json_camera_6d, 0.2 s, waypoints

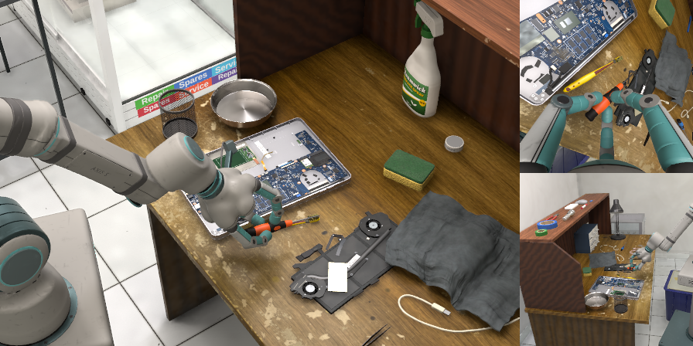R 10 102 1698, 54 44 72, 68 27 -68, 19, tips 0 -18 177, 17 9 177, -17 11 178. Camera 1361, -3 -70 -71
{"arm": {"position": [0.010, 0.102, 1.698], "rotation": [0.490, -0.858, 0.150, 0.681, 0.270, -0.680], "gripper": 0.019, "thumb": [0.000, -0.018, 0.177], "index": [0.017, 0.009, 0.177], "middle": [-0.017, 0.011, 0.178]}}

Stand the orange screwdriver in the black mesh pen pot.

{"arm": {"position": [0.007, 0.079, 1.681], "rotation": [0.493, -0.858, 0.143, 0.673, 0.272, -0.688], "gripper": 0.005, "thumb": [0.000, 0.000, 0.167], "index": [-0.004, -0.001, 0.163], "middle": [0.005, -0.006, 0.162]}}
